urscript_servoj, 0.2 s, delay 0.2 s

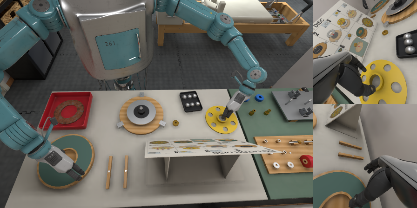R joints 70 61 -76 88 79 -51 -3, 536 -335 88, -9 -5 -99, 87 49 -10, 89, tips 15 -5 124, 21 99 126, 4 99 125. L joints 74 50 -80 50 120 -61 -75, 563 386 63, 0 1 -100, -49 87 1, 29, tips 14 -17 124, 15 -77 125, 6 -43 74. Torso joints 347. Base. Camera 789 -115 736, -50 25 -83, 40 92 3
servoj([1.2229, 1.0580, -1.3201, 1.5445, 1.3842, -0.8844, -0.0453]) # right
rq_move(18) # right
set_thumb([0.015, -0.005, 0.124]) # right
set_index([0.021, 0.099, 0.126]) # right
set_middle([0.004, 0.099, 0.125]) # right
servoj([1.2870, 0.8728, -1.4029, 0.8760, 2.0986, -1.0662, -1.3041]) # left
rq_move(179) # left
set_thumb([0.014, -0.017, 0.124]) # left
set_index([0.015, -0.077, 0.125]) # left
set_middle([0.006, -0.043, 0.074]) # left
set_torso([0.347])
set_base([0.000, 0.000, 0.0000])

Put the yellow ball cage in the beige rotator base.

set_middle([0.004, 0.099, 0.126]) # right
servoj([1.2867, 0.8721, -1.4027, 0.8774, 2.0976, -1.0649, -1.3036]) # left
rq_move(120) # left
set_thumb([0.015, 0.000, 0.125]) # left
set_index([0.020, -0.097, 0.126]) # left
set_middle([0.004, -0.054, 0.106]) # left
set_base([0.000, 0.000, -0.0001])
